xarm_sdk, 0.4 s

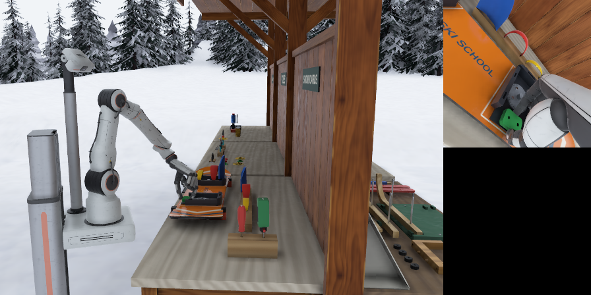R 471 179 79, -11 -23 -97, 92 -39 -2, 18, tips 19 40 177, 22 95 179, 9 64 89, -14 61 80, -31 60 72. Base. Camera 46 -1780 677, 30 94 -17, 95 -30 0
arm.set_servo_cartesian([471.3, 178.9, 79.5, -178.9, 14.6, 67.4])
arm.set_gripper_position(113)
arm.move_thumb(18.6, 40.4, 176.7)
arm.move_index(21.8, 95.5, 178.7)
arm.move_middle(9.3, 64.2, 88.8)
arm.move_ring(-14.2, 61.2, 79.6)
arm.move_little(-31.3, 59.7, 72.3)
base.move(0.0, 0.0, 0.0)

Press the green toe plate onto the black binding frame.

arm.set_servo_cartesian([471.0, 179.4, 79.7, -178.9, 14.6, 67.5])
arm.set_gripper_position(150)
arm.move_thumb(19.0, 34.4, 176.7)
arm.move_index(22.1, 100.9, 178.3)
arm.move_middle(9.3, 63.2, 91.9)
arm.move_ring(-14.2, 59.8, 81.5)
arm.move_little(-30.4, 58.2, 73.8)
base.move(-0.1, 0.1, 0.0)
